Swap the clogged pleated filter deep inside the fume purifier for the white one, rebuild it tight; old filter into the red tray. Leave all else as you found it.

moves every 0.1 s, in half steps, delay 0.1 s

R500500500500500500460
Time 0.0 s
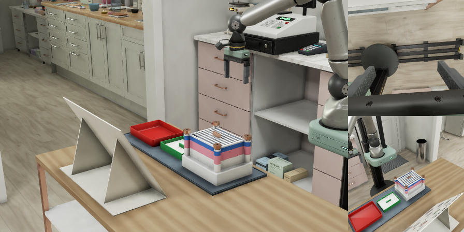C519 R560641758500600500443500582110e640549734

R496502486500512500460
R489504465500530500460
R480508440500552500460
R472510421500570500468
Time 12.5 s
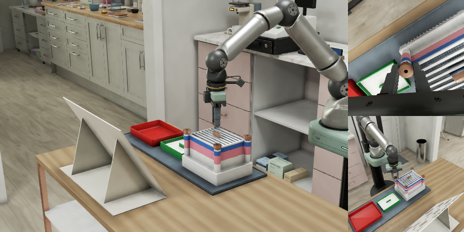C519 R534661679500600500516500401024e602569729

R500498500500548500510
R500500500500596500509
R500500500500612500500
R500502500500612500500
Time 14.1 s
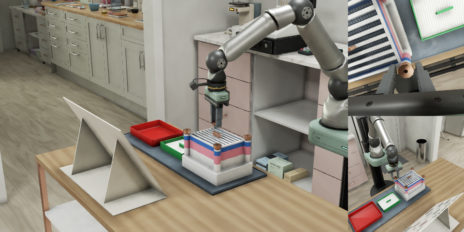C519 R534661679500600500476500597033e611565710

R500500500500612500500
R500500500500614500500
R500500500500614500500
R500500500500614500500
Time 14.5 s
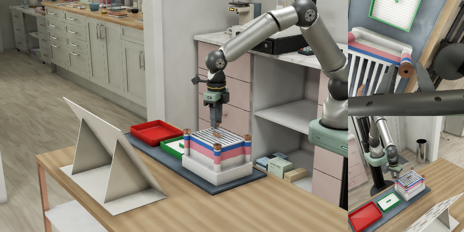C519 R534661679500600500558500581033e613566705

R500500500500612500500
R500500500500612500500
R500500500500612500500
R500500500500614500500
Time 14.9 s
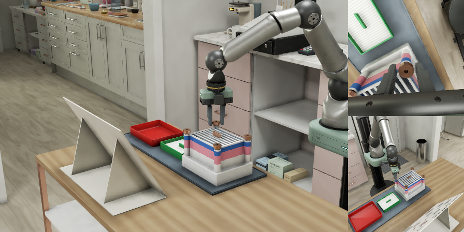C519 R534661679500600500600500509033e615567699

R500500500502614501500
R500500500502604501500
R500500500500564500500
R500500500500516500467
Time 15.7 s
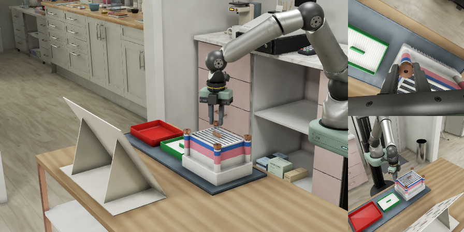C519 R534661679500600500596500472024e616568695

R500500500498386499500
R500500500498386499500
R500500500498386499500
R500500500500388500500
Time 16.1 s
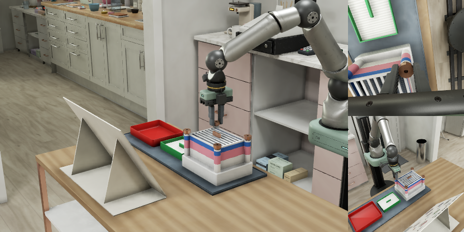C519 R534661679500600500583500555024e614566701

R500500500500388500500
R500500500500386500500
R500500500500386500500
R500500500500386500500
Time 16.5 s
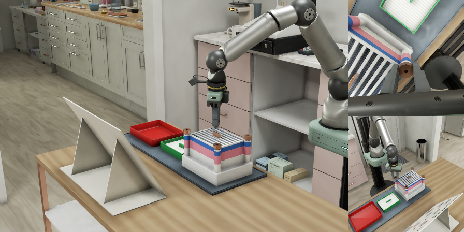C519 R534661679499600500512500599024e612565706

R500500500501388498500
R500500500501388498500
R500500500500386500500
R500500500500386500500
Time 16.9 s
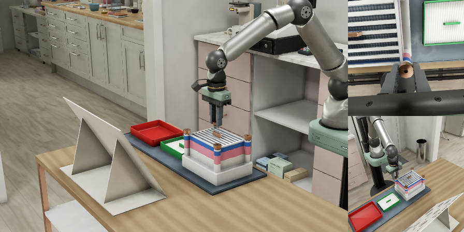C519 R534661679500600500433500574024e610565712

R500500500500386500500
R500500500500388500500
R500500500500388500500
R500500500500386500500
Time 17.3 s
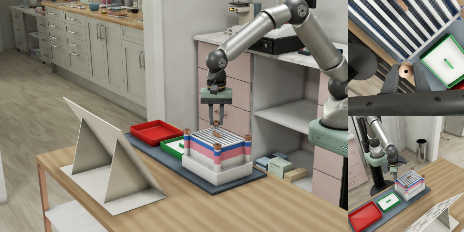C519 R534661679499600500400499497024e608566717

R500500500500386500500
R500500500501388498500
R500500500501388498500e483510532
R500500500500386500500
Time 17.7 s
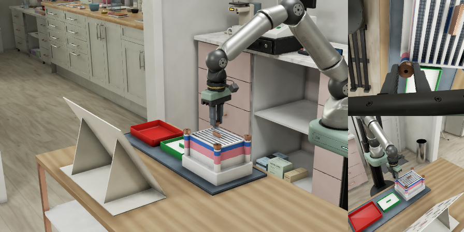C519 R534661679500600500437500422024e605567722

R500498500500386500500
R500496500500394500500
R500496500500436500500
R500496500500478500500
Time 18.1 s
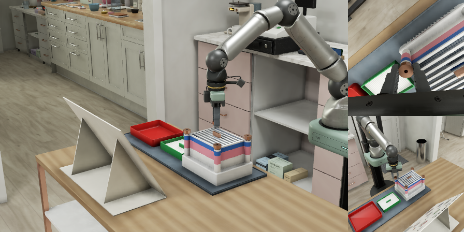C519 R534661679500600500512500401024e602569729

hold
hold
R500498500500550500510
R500500500500598500509
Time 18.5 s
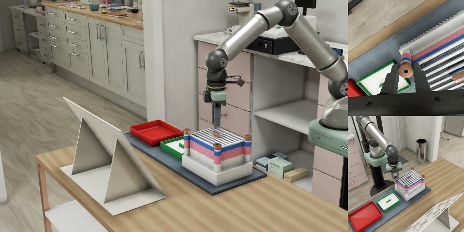C519 R534661679500600500511500401024e601569730

R500500500500616500500
R500502500500616500500
R500502500500616500500
R500502500501616498500
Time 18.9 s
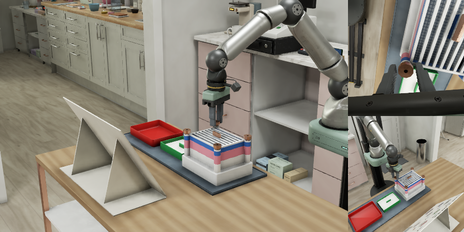C519 R534661679500600500431500427033e604567724

R500500500501616498500
R500498500500616500500
R500500500500616500500
R500502500500616500500
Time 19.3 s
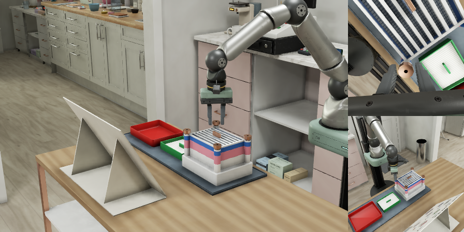C519 R534661679500600500400500507033e607566718

R500500500502616501500
R502498501502616501500
R500500500500616500500
R499500502500616500500
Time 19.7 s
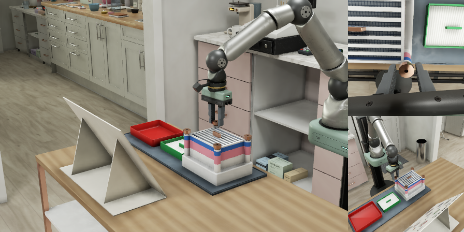C519 R534661679500600500442500582033e610565712

R500500500500616500500
R500500500500616500500
R500500500500616500500
R500500500500616500500
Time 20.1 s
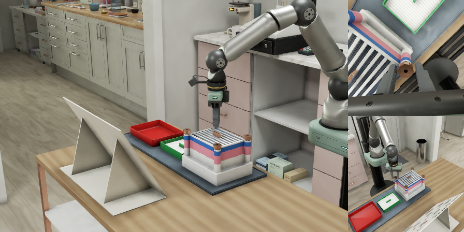C519 R534661679500600500527500596033e612565707

R500500500500616500500
R500502500500616500500
R500502500500616500500
R500500500500616500500
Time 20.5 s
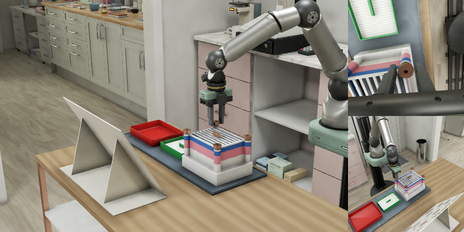C519 R534661679500600500592500540033e614566701

R500498500500616500500
R500500500500616500500
R500500500500616500500
R501500498500608500500
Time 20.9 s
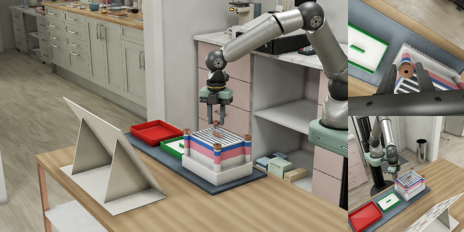C519 R534661679500600500589500454033e616568695

R501500498500568500500
R500502500502516501467
R499500502502454501500
R500500500500406500500
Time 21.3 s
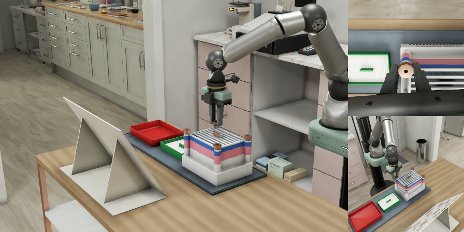C519 R534661679500600500568500427025e617569691

R500500500498386499500
R500500500500384500500
R500500500500384500500
R500500500501382498500
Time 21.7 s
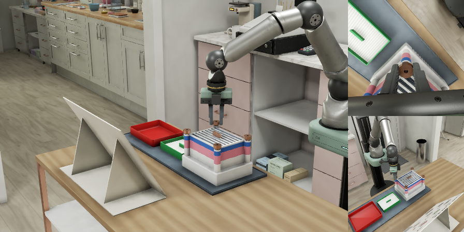C519 R534661679500600500600500503024e616567697

R500500500501384498500
R500500500500384500500
R500500500500384500500
R500500500501384498500
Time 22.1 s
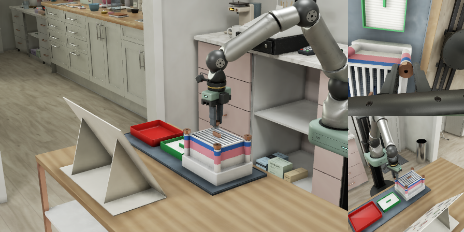C519 R534661679499600500561500579024e614566703

R500500500501384498500
R500500500500384500500
R500500500500384500500
R500500500501384498500
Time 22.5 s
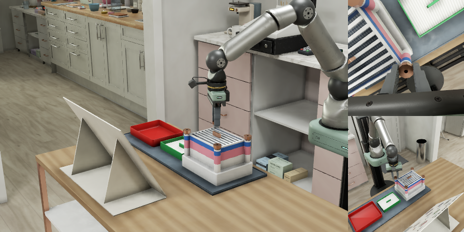C519 R534661679499600500477500597024e612565708

R500500500500384500500
R500500500500384500500
R500500500500384500500
R500500500500384500500
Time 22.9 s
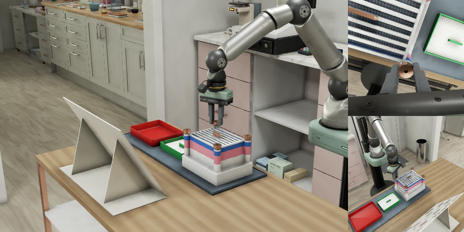C519 R534661679500600500410500544024e609565714

R500500500500384500500e485506531
R500500500500384500500
R500500500500384500500
R500500500500384500500
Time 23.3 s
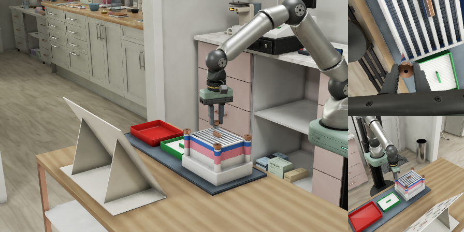C519 R534661679500600500409500458024e606566720

R500500500500384500500
R500500500500384500500
R500498500498384499500
R500496500498392499500
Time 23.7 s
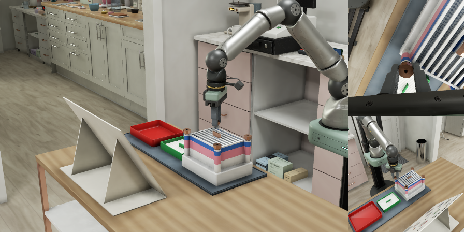C519 R534661679500600500475500403024e603568726

R500496500500434500500
R500496500500476500500
hold
hold
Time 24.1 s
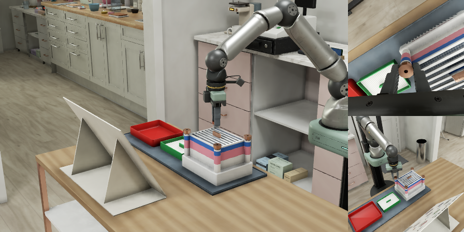C519 R534661679500600500516500401024e601569729

R500498500500550500510
R500500500500600500509
R502502501500616500500
R502502501500616500500
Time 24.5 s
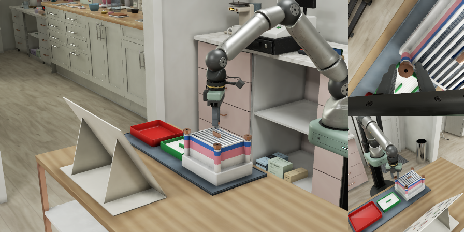C519 R534660679500600500469500405033e603568727

R500500500500616500500
R500500500500616500500
R500500500500616500500
R500500500500616500500
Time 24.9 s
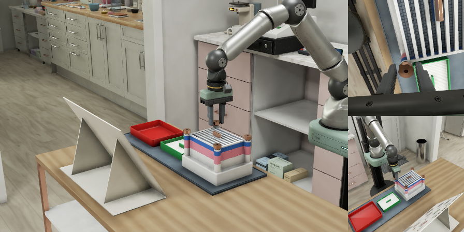C519 R534660679500600500407500464033e606566721

R500500500501616498500
R500500500501616498500
R500500500500616500500
R500500500502616501500
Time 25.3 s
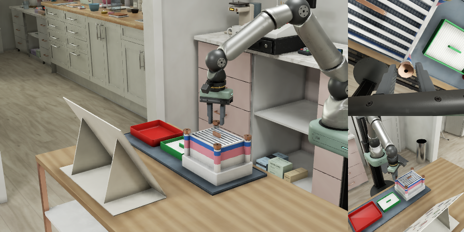C519 R534660679500600500413500550033e609565715

R500500500500616500500
R498500499500616500500
R500500500500616500500
R500500500500616500500
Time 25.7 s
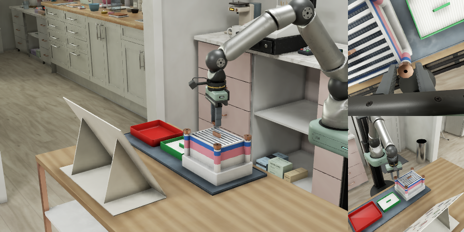C519 R534660679500600500484500599033e611565710

R500500500500616500500
R500500500500608500500
R500500500500566500500
R500500500500516500467
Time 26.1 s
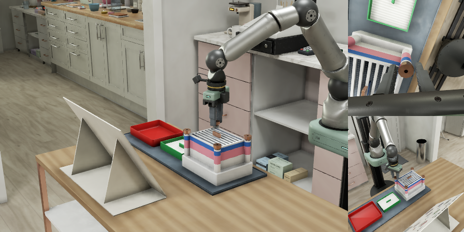C519 R534660679500600500560500580033e613566704

R500500500500458500500
R500500500500412500500
R500500500500392500500
R500500500500390500500
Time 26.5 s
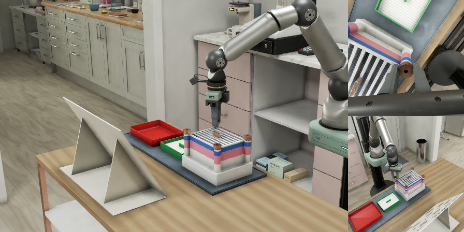C519 R534660679500600500524500597024e613565706

R500500500500390500500
R500500500500390500500
R500500500500390500500
R500500500500390500500
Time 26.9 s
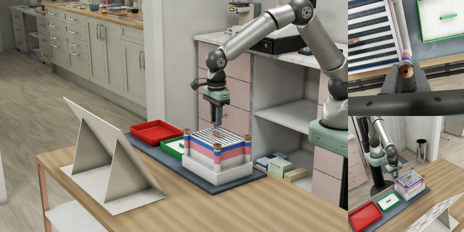C519 R534660679500600500444500583024e611565711

R500500500500390500500
R500500500500392500500
R500500500500392500500
R500500500500390500500e485504531
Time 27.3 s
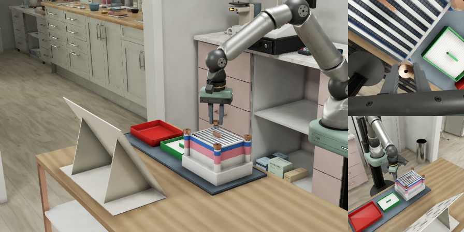C519 R534660679500600500401500514024e608566716

R500500500500390500500
R500500500500392500500
R500500500500392500500
R500500500498390499500
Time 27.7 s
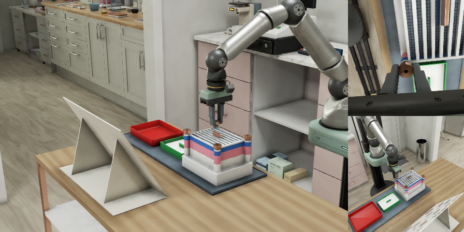C519 R534660679500600500423500437024e605567722

R500498500498390499500
R500496500500398500500
R500498500500438500500
R500500500500478500500
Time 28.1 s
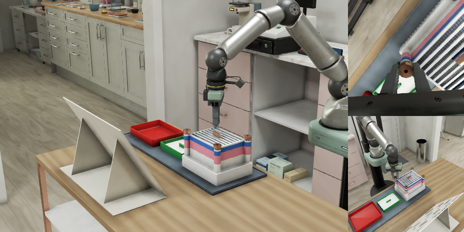C519 R534660679500600500489500401024e603568727

hold
hold
R500478500500512500500
R501460503500524500500
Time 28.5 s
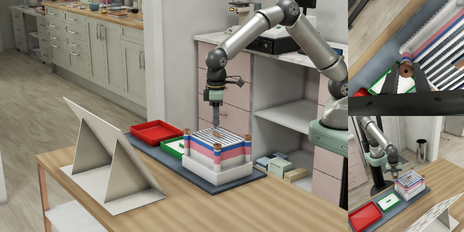C519 R534659679500600500491500400024e602568728

R498462512500542500500
R492478525500560500500
R487504538500578500500
R487528546500594500500
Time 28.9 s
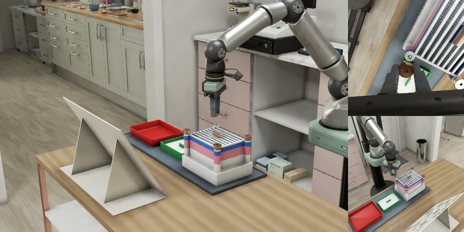C519 R533653683500600500455500411024e606566727

R486546548500602500500
R487552544500604500500
R488556540500606500500
R489558539500606500500
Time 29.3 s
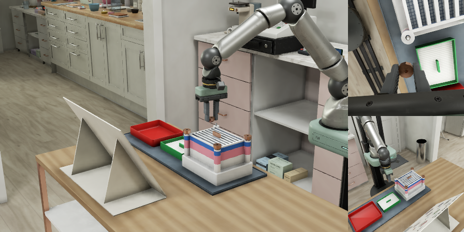C519 R530663693500600499405500468024e605566726

R490558537502606501500
R489560532502606501500
R491562527500606500500
R494564523500602500500
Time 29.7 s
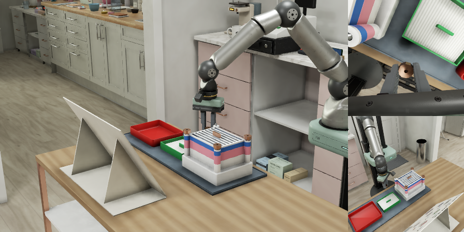C519 R528676700500600500411500546024e602569723

R497566514500570500500
R498566506500534500500
R499552502
R500532500
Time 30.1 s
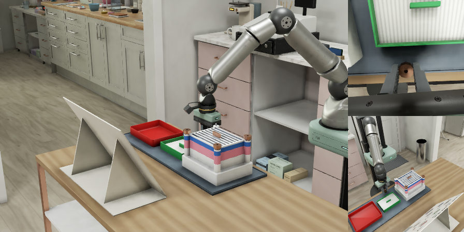C519 R527691703500600500440500580024e597575719

R501514498
R500504500500500500500
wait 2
R500504500500500500514
hold
